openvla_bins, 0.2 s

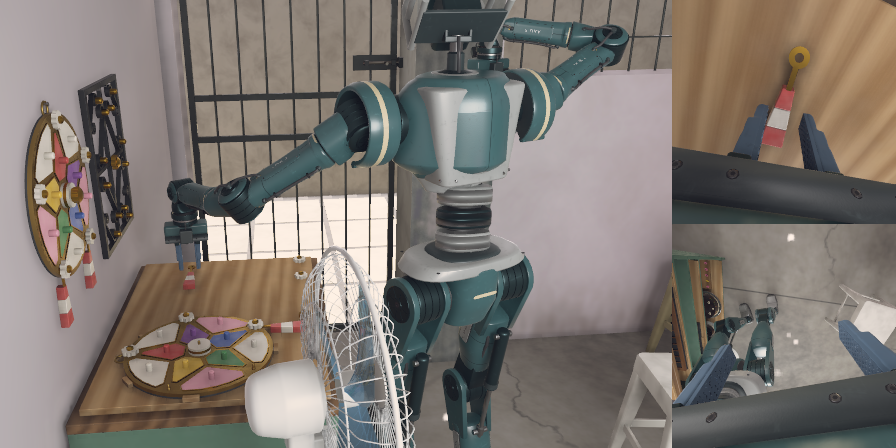R 418 -338 1772, 1 94 34, 89 -17 42, 110. L -397 110 1719, 1 94 34, 98 -9 19, 34. Base. Camera 753, -1 -94 -34

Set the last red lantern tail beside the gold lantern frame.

128 128 128 128 128 128 255 128 128 132 128 135 131 79 128 128 128
